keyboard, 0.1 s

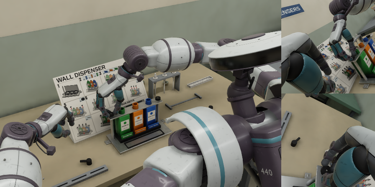R -137 715 1033, 1 100 -1, -98 0 -20, 12, tips 20 41 152, 34 76 155, 8 72 153. L -272 657 854, 19 81 55, -27 58 -77, 4, tips 21 -41 153, 24 -76 155, 8 -54 93. Base. Camera 1671, -1 52 85, 100 2 0

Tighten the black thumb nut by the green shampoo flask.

R> e5 x12
